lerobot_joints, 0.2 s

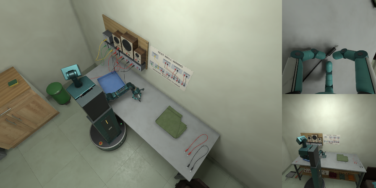R joints 111 33 80 -6 -79 135, -192 -470 17, -51 16 -85, -16 95 27, 22, tips 0 -19 136, 17 10 136, -17 10 136. Torso joints 555. Base. Camera -827 156 1620, 36 -37 -86, -73 -68 0
{"j1.pos": 110.6, "j2.pos": 32.8, "j3.pos": 80.2, "j4.pos": -5.7, "j5.pos": -78.7, "j6.pos": 135.3, "grip.pos": 15, "thumb_x.pos": 0.0, "thumb_y.pos": -19.2, "thumb_z.pos": 136.4, "index_x.pos": 16.9, "index_y.pos": 9.8, "index_z.pos": 136.0, "middle_x.pos": -16.6, "middle_y.pos": 9.6, "middle_z.pos": 136.3, "t1.pos": 555.4, "forward.pos": 0.0, "left.pos": 0.0, "turn_left.pos": 0.0}

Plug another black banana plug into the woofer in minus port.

{"j1.pos": 111.2, "j2.pos": 32.4, "j3.pos": 79.0, "j4.pos": -5.3, "j5.pos": -77.0, "j6.pos": 134.8, "grip.pos": 15, "thumb_x.pos": 0.0, "thumb_y.pos": -19.2, "thumb_z.pos": 136.4, "index_x.pos": 17.6, "index_y.pos": 10.2, "index_z.pos": 136.2, "middle_x.pos": -16.6, "middle_y.pos": 9.2, "middle_z.pos": 136.1, "t1.pos": 555.4, "forward.pos": 0.0, "left.pos": 0.0, "turn_left.pos": 0.0}
